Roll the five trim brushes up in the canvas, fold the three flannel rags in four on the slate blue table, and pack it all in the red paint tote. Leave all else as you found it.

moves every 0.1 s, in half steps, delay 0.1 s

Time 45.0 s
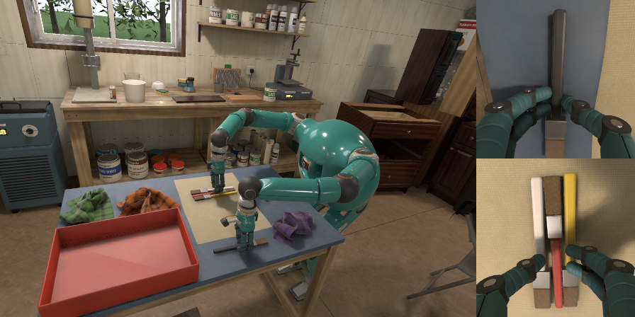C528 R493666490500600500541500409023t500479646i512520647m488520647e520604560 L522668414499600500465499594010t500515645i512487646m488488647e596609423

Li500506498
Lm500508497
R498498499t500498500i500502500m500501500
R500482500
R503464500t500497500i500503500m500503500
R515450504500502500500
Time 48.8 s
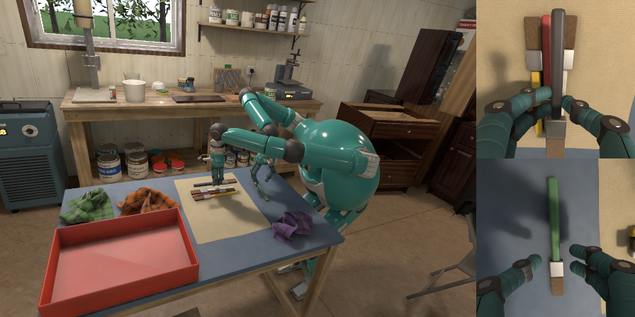C528 R546661508500600500404500471033t500474646i512525647m488525647e521583576 L492657492500600500464500593010t500515646i512487646m488488647e564606476

hold
R500502500 L500502500
R500514497 L500510500
R498526496 L500520500
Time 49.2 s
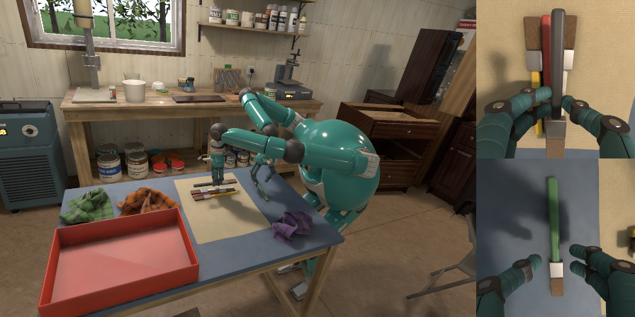C528 R546661508500600500404500471033t500474646i512525647m488525647e521584576 L492657492499600500464500593010t500515646i512487646m488488647e564606475

R498530496 L500526500
R500530497 L500528500
R501524498 L500522500
R500518500 L500514500
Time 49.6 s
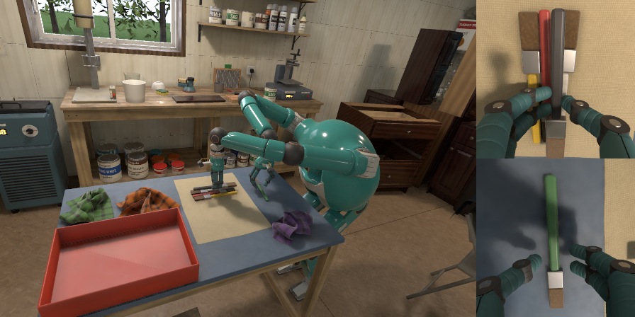C528 R546667508500600500404500471033t500474646i512525647m488525647e520586574 L492662492500600500464500593010t500515646i512487646m488488647e564608474

R500514500 L500508500m500510496
R500510500e502496497 L500506500
Re502496497
hold
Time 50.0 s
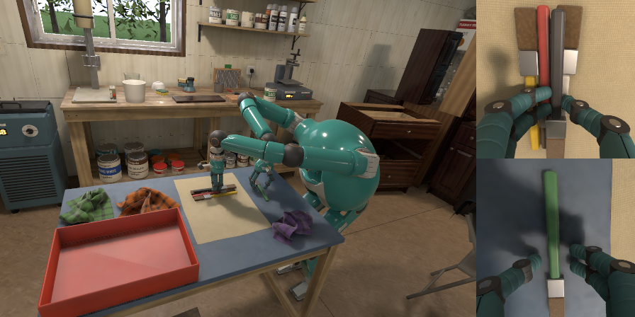C528 R546670508500600500404500471033t500474646i512525647m488525647e520587573 L492665492500600500464500593010t500515646i512487646m488489647e564610474

hold
hold
Rt500505500i500495500m500496500 Lt500494498i500504499m500507497
Rt500506500i500494500m500495500 L500498500t500498499i500501499m500502499
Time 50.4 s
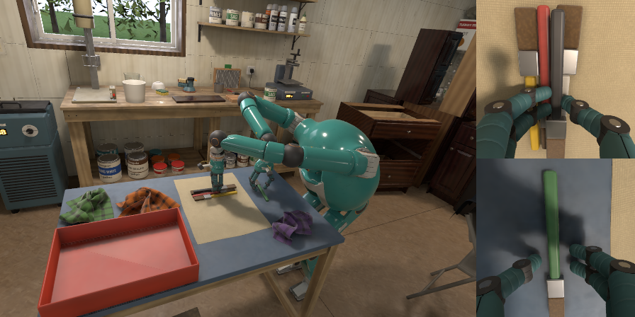C528 R546670507500600500404500471032t500475646i512524647m488524647e520587573 L492665492500600500464500593010t500515646i512487646m488489647e564609474

Rt500506500i500494500m500495500 Lt500501500i500499500m500499500
Rt500506500i500494500m500495500 Lt500502500i500498500m500498500
Rt500506500i500494500m500495500 Lt500503500i500497500m500497500
Rt500506500i500494500m500495500 Lt500504500i500496500m500496500
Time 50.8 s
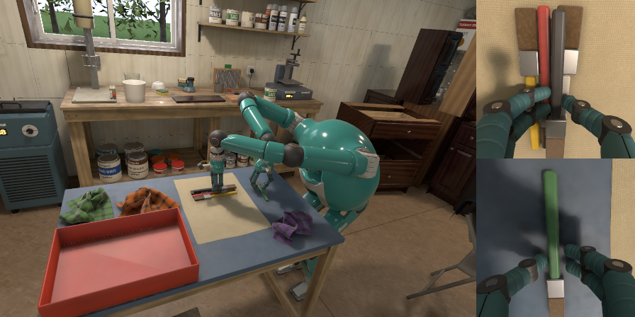C528 R546670507500600500404500471017t500483646i512516647m488518647e520587573 L492665492500600500464500593014t500517646i512485646m488486647e564609474

Rt500506500i500494500m500495500 Lt500504500i500495500m500494500
Rt500503500i500497500m500495500
Rt500500499i500499499m500495500
Rt500504498i500496498m500499499
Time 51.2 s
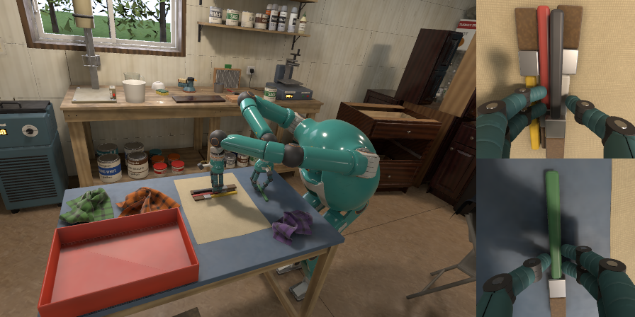C528 R546670507500600500404500471011t500486647i512514648m488514647e520587573 L492664492500600500464500593023t500521646i512481646m488481647e564609474

Rt500508497i500494498m500497498
Rt500511496i500492498m500496498
Rt500511496i500491497m500493498
hold
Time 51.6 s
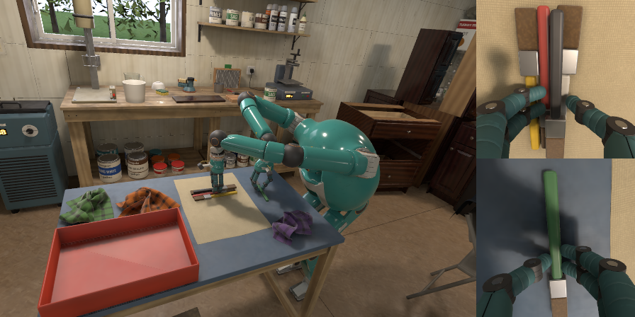C528 R546670507500600500404500471009t500487646i512513647m488514647e520587573 L492665492500600500464500593024t500521646i512480646m488480647e564609474

Rm500493497
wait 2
R500482500 L500480500t500501499i500499500m500499499
R500460500 L500460500t500502499i500497500m500497499
R499434502 L504436495m500497500
R495422503 L512426491t500503500i500497500m500497500
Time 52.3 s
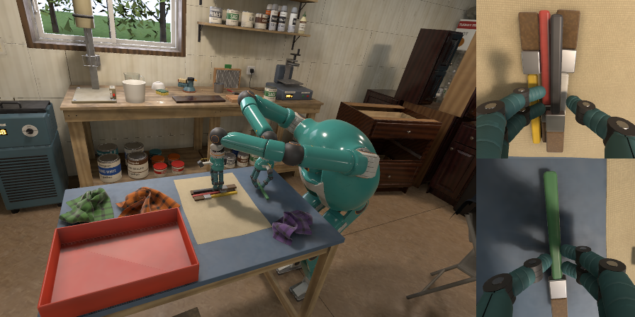C528 R546666507500600500404500471009t500487646i512513647m488514646e521586574 L492660492499600500464500593025t500522645i512479646m488480646e564607475

R485436503500492500500 L530438478
R475460506501482498500e504486518 L549460467t500502500i500498500m500498500
R469478506501472498500 L562474454500498500500
R469488506500466500500 L570480451500496500500t500501500
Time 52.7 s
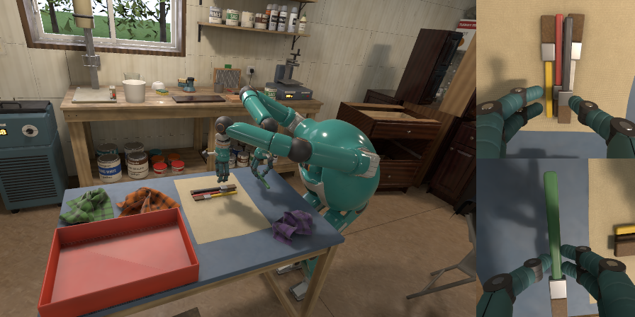C528 R542653508500600500406500465009t500487646i512513647m488514646e522581579 L498648488499600500464500593031t500525645i512477646m488477646e568599464

R467494507502464501500 L572486450i500499500m500499500
R461496507502464501500 L571486452501498498500t500501500i500499500m500499500
R460496509500464500500 L571486452501498498500m500499500
R459496511500464500500 L571486452t500502500i500499500m500498500e558484433
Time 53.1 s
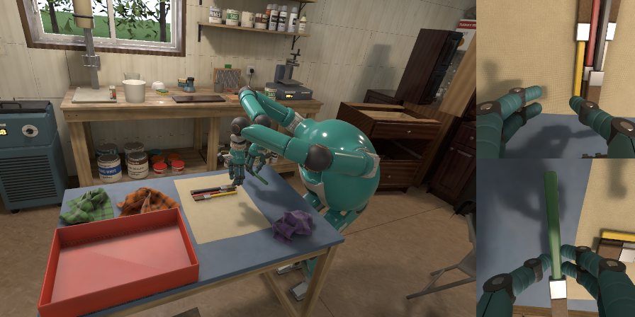C528 R534651510500600500421500439009t500487646i512513647m488514646e520584583 L516644476499600500461500592033t500526645i512475647m488475646e583595439

R459496511500464500500 L572486450500498500500t500501500i500499500e562482437
R458496508500464500500 L572484450t500501500i500498500
R458496505500464500500 L572486450500498497500t500501500i500499500
R459498503503464500500 L570488451500498497500i500499500m500499500
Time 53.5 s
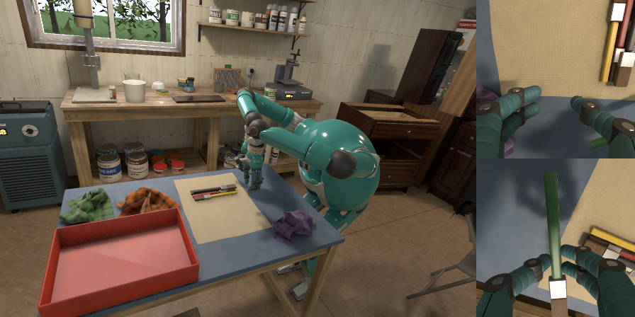C528 R526650512500600500437500422009t500487646i512513647m488514646e519586586 L530641467498600500460499592036t500527645i512474647m488474646e594592429

R460498496500462500500 L570486451501496498500t500501500i500499500
R463498489500462500500e499506492 L572484450t500501500m500499500
R464498481500464500500 L572486450498498499500t500501500i500499500m500499500
R465498473502464501500 L571486452498498499500e578490470
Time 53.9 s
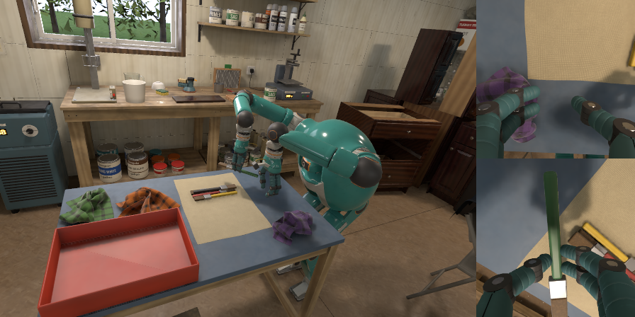C528 R517650511500600500461500408009t500487646i512513647m488514646e518588585 L546639457499600501458499591038t500528645i512473647m488473646e609592419

R466500466500464500500 L561488459e567494476
R467500464500464500500 L545490469e551498484
R466502463500464500500 L524496483
R465500460500464500500 L508498493500498500500
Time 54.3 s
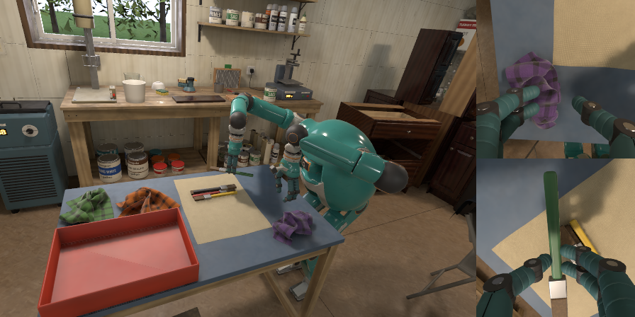C528 R510650504500600500487500401009t500487646i512513647m488514646e518591578 L559636448499600500457500590039t500529645i512473647m488473646e624591414

R465500460500462500500
R465500460499462502500
R466500463499464502500
R466500463499464502500
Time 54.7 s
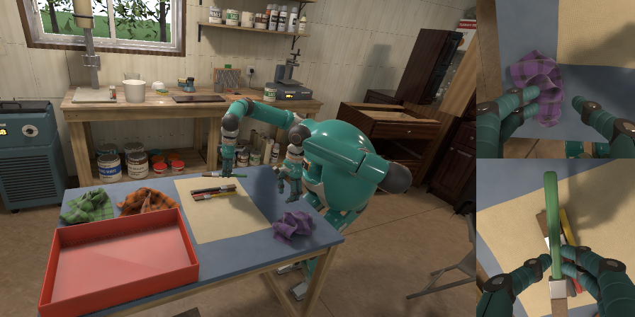C528 R502650495500600500515500401009t500487646i512513647m488514646e519594567 L560636448499600500456500590039t500529645i512473647m488472646e625591413

R470508466500468500500
R477518471500474500500
R485530483499484502500
R492538494e498512493
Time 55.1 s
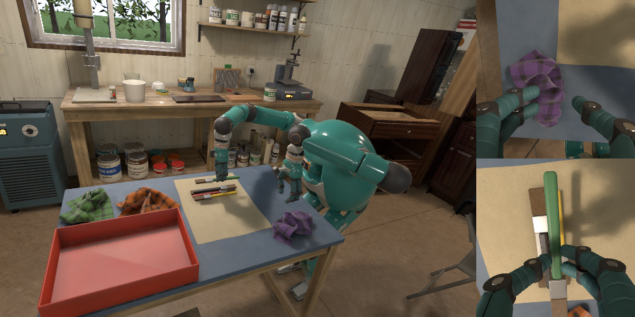C528 R496651488500600500538500407009t500487646i512513647m488514646e523598557 L560636448499600500456500590039t500529645i512473647m488472646e625591413

R498528499
R501510498500500500500
hold
R500500500
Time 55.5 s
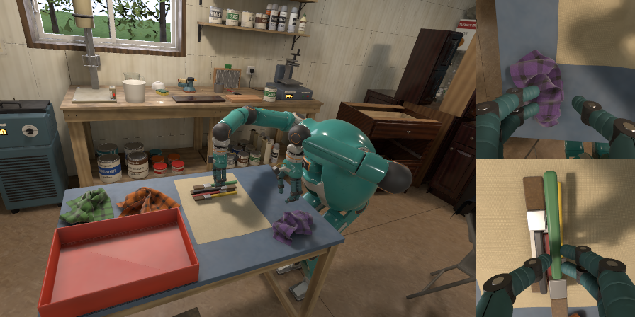C528 R495657487500600500540500408009t500487646i512513647m488514646e523600556 L560636448499600500456500590039t500529645i512473647m488472646e625590413

R500502500
R499516502500502500500
R499532502500504500500
R499532502
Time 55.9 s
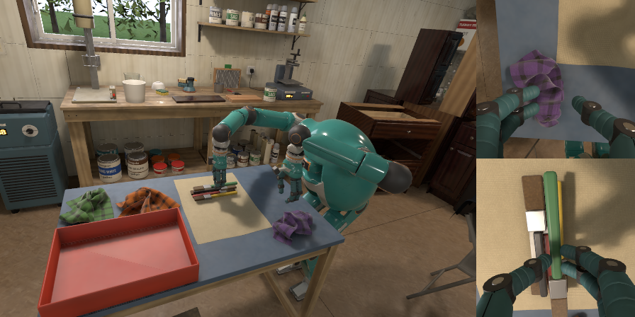C528 R495659487500600500539500408009t500487646i512513647m488514646e522601556 L560636448499600500456500590039t500529645i512473647m488472646e625590413

R499520502
R500510500
hold
hold
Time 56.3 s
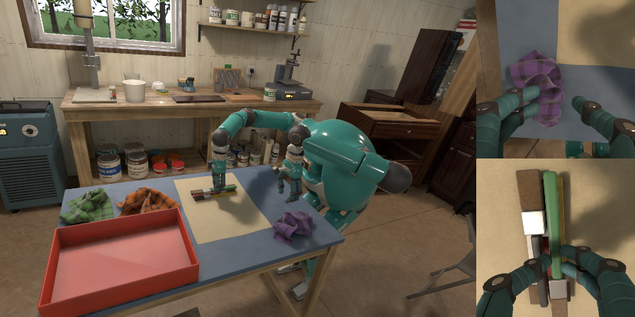C528 R495664487500600500539500408009t500487646i512513647m488514646e522604557 L560636448499600500456500590039t500529645i512473647m488472646e625590413

hold
R500498500t500506498i500494498m500496499
R500496500t500501500i500499500m500499500
Rt500499500i500501500m500501500
Rt500498500i500503500m500503500
Rt500497499i500504499m500504499
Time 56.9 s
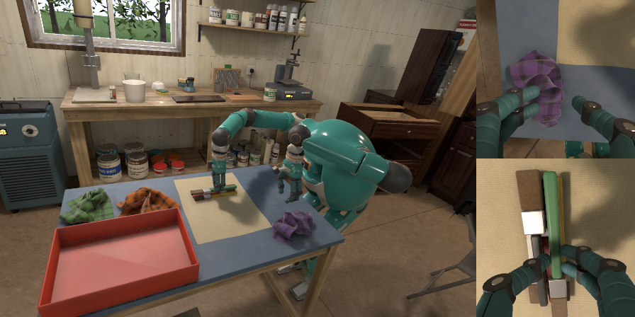C528 R495663487500600500539500408012t500485646i512515648m488515647e522604557 L560636448499600500456500590039t500529645i512473647m488472646e625590413

Rt500493500i500506500m500506500
Rt500494500i500505500m500503500
Ri500503500
hold
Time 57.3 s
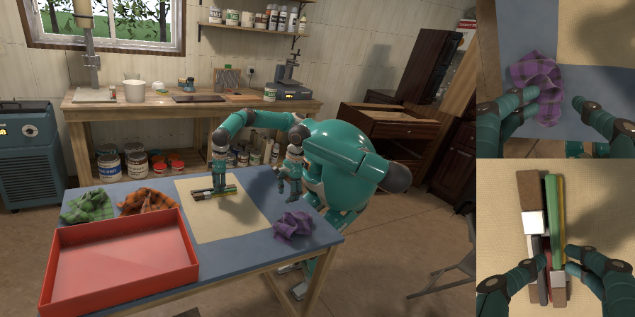C528 R495663487500600500539500408022t500480646i512520647m488519646e522604557 L560636448499600500456500590039t500529645i512473647m488472646e625590413

hold
R502482501m500502500 L499500504500494500500
R502460501t500498499i500502499m500503500 L499500512500488500500
R506438505 L498500519500480500500
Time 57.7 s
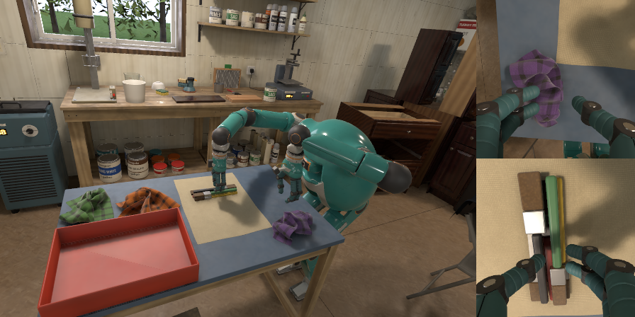C528 R495660487500600500539500408025t500478646i512521647m488520646e522603557 L560636448500600500454500589039t500529645i512473647m488472646e625590413

R513428510t500497500i500503500m500502500 L498500522500474500500
R518444516500490500500i500502500 L499500524500470500500
R521470519500478500500m500502500e495476526 L497500526500470500500
R521488519500470500500m500501500e493482528 L496500525500470500500
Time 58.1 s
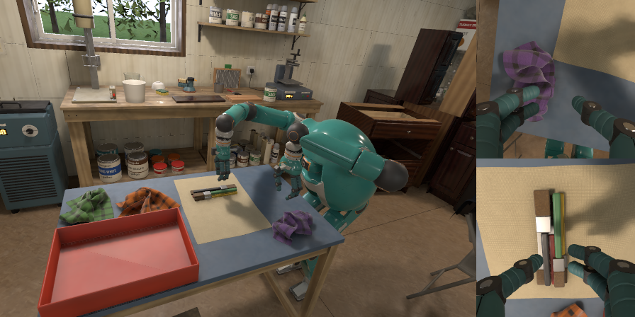C528 R498648490500600500543500410030t500476646i512523646m488523646e522597559 L560636453500600500437500578039t500529645i512473647m488472646e622589414

R521492519501466498500t500499500i500501500m500501500 L497498523500470500500
R524492521501466498500 L499498524500470500500
R529492525500466500500m500501500 L497500526500470500500
R532492528500464500500 L497500526500470500500
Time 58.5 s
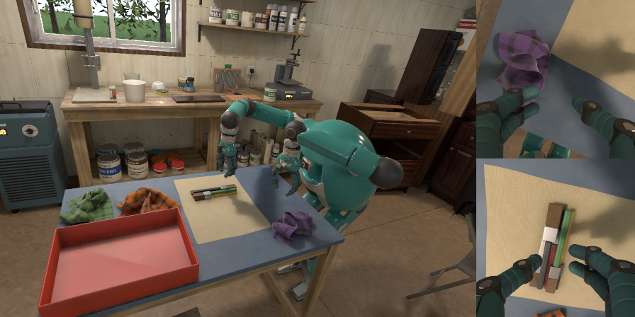C528 R503646494500600500564500423032t500475646i512524646m488524646e520594566 L559636458500600500421500562039t500529645i512473647m488472646e619588416

R532490528500464500500t500499500i500501500m500501500 L499500524500470500500
R532490528501464498500 L499500524500472500500
R530492529501464498500i500501500m500501500 L499500524500472500500
R530492529501466498500e497490533 L496500525500470500500e490486510
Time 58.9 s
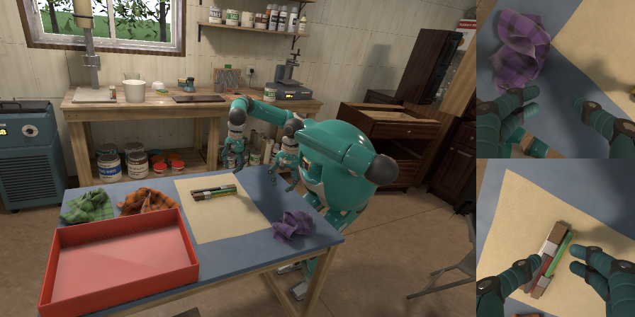C528 R510644501500600500584500446033t500474646i512525646m488525647e518593575 L559636464500600500409500540039t500529645i512473647m488472646e615587418

R532490528500466500500t500499500i500501500m500501500 L496500525500470500500
R532490528500466500500 L499500524500470500500
R532492528501464498500i500501500m500501500 L499500524502470501500
R532490528501464498500 L497500523502472501500
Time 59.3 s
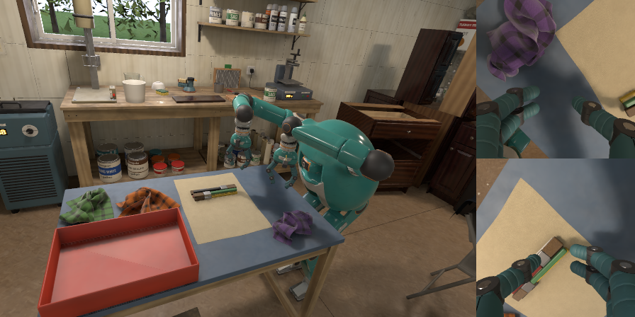C528 R516642507499600500594501467035t500473646i512526646m488526647e517591580 L558636469500600500402500521039t500529645i512473647m488472646e613585420

R533490529501466498500t500499500i500501500m500501500 L499500524500472500500
R532490528500466500500 L499500524500470500500
R532492528500464500500i500501500m500501500e502490527 L497500526500470500500
R532490528501464498500e501492524 L496500525500470500500
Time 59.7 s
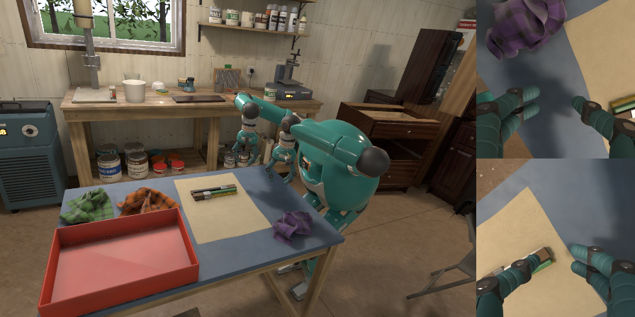C528 R523640513499600500600501493037t500472646i512526647m488526647e517591586 L558636474500600500400500499039t500529645i512473647m488472646e610583422

R532490528501466498500t500499500i500501500m500501500e500498523 L497500523500470500500
R530492529501466498500e500498526 L499500524500470500500
R532492528500466500500i500501500m500501500 L499500524500472500500
R532490528500464500500 L499500524500472500500
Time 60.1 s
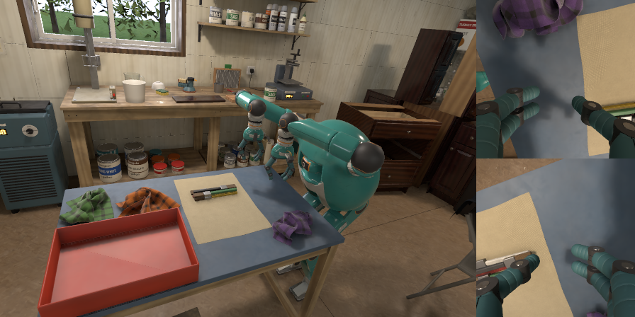C528 R531638520499600500598501522038t500472646i512527647m488527647e517589592 L557636480500600500403500474039t500529645i512473647m488472646e606581425

R530490526501466498500 L499500524500472500500
R524492521501472498500 L498500519500476500500
R518496516500480500500 L497500513500482500500
R511498509500490500500 L499500507
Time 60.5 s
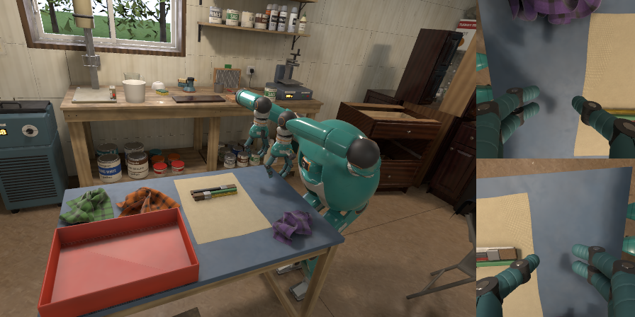C528 R536636525500600500591500541039t500472646i512528647m488528647e517589595 L557636484500600500409500459039t500529645i512473647m488472646e604579428

hold
L500500500
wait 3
B500499500
B500498500
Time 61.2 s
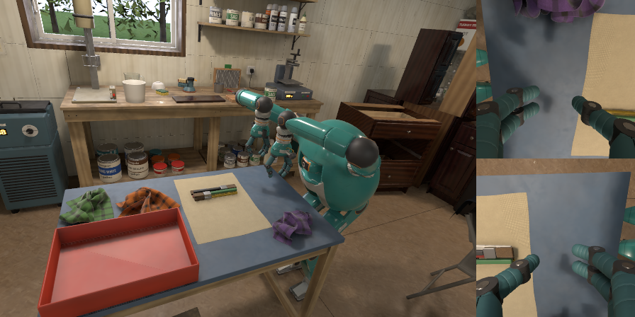C528 R537636525500600500590500543039t500472646i512528647m488528647e517589596 L556636485500600500410500457039t500529645i512473647m488472646e604579428

B500497500
B499495500
B499494500
B499493500
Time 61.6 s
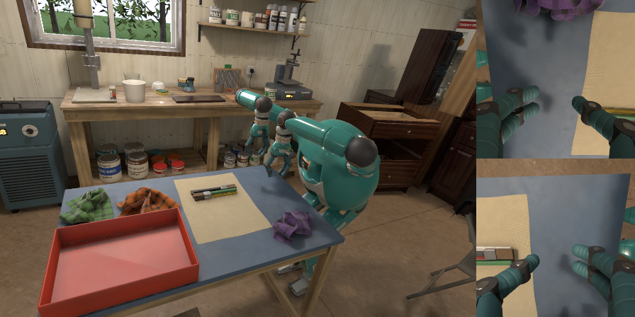C528 R536636527500600500590500543039t500472646i512528647m488528647e517589598 L556636486500600500410500457039t500529645i512473647m488472646e603579430

B499492500
B499491500
B499490500
B498490500
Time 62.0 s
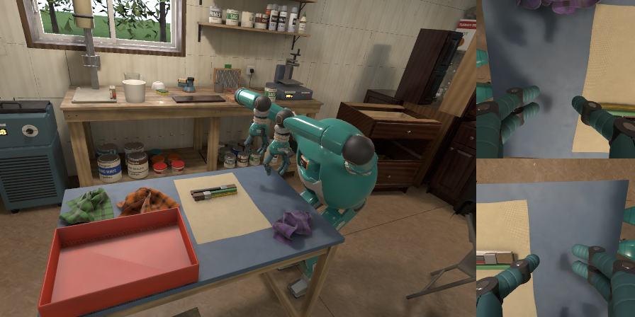C528 R535636530500600500590500543039t500472646i512528647m488528647e516589600 L555636489500600500410500457039t500529645i512473647m488472646e602579433

B498490500
B498490500
B499490500
B499491500
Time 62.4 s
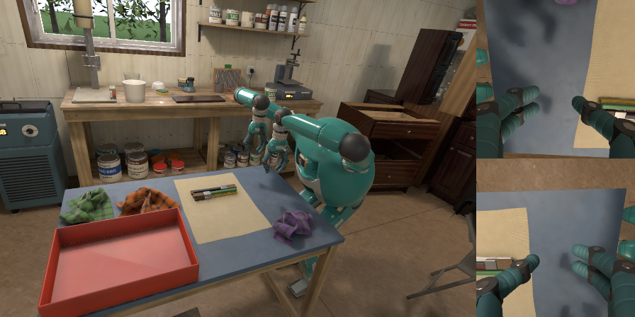C528 R534636535500600500590500543039t500472646i512528647m488528647e514589606 L554636494500600500410500457039t500529645i512473647m488472646e601579438

B499492500
B499493500
B499495500
B499496500
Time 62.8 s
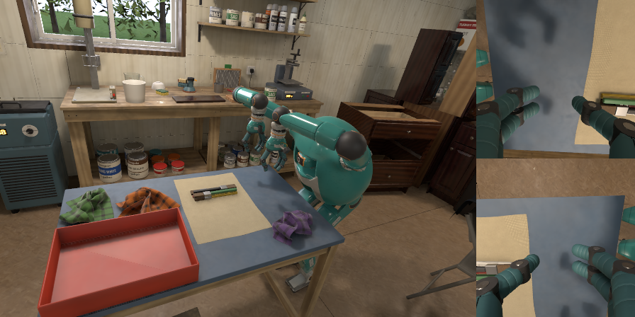C528 R533636538500600500590500543039t500472646i512528647m488528647e513589608 L553636497500600500410500457039t500529645i512473647m488472646e600579440

hold
hold
hold
hold
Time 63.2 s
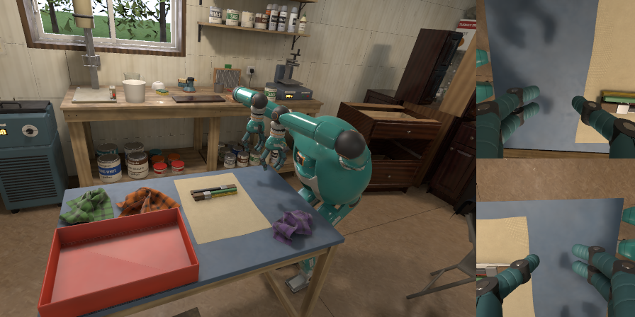C528 R533636539500600500590500543039t500472646i512528647m488528647e513589609 L552636498500600500410500457039t500529645i512473647m488472646e599579441

hold
hold
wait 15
B498498500
B494492500
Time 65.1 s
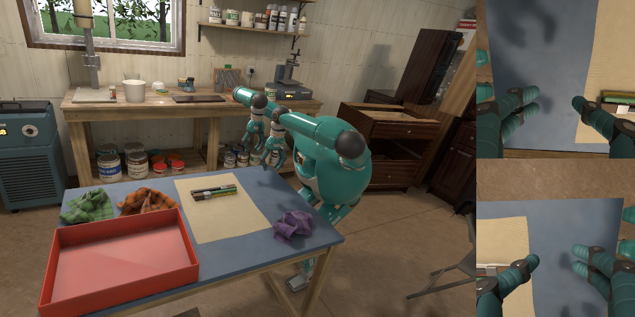C528 R533636539500600500590500543039t500472646i512528647m488528647e513589609 L552636498500600500410500457039t500529645i512473647m488472646e599579441

B489485500
B484478500
B479472500
B476469501
